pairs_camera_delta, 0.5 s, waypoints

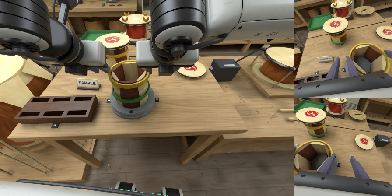R 50 -98 395, 6 0 100, 100 -1 -6, 64. L -160 -101 400, 1 -1 100, 100 4 -1, 28. Base. Head 6 49. Camera 402, 0 -65 -76

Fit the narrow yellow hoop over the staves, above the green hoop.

R: position x=-16 y=+22 z=+22 rotation rx=+0.0 ry=-3.2 rz=-0.4 grip=+5 | L: position x=+13 y=+23 z=+22 rotation rx=-0.5 ry=+3.0 rz=+0.6 grip=+4 | base forward=+0 left=+0 turn_left=+0.0
